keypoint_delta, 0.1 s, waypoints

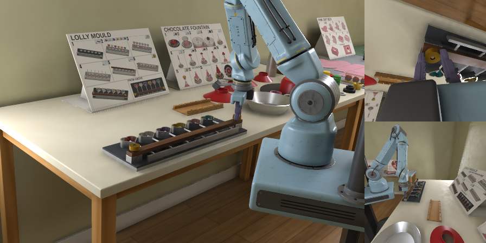R 228 460 1389, 0 100 1, -28 1 -96, 27. Base. Camera 1303, 2 34 94, 100 -7 0

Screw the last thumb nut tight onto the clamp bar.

R500500499502500493500500508 B500500500
